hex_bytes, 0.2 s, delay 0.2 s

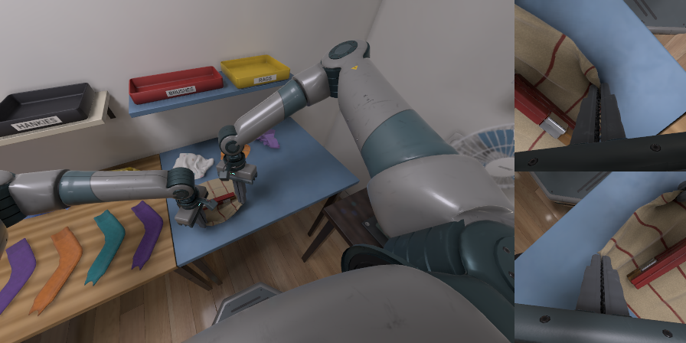R -58 574 353, 7 99 -16, -92 12 37, 2. L -208 636 280, 0 100 0, -21 0 -98, 3. Base. Head -23 49. Camera 650, 0 76 65, 100 0 0

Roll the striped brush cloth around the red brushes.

7F98037EA81380A801FFF7E381B78C800800800F5A800800800800800
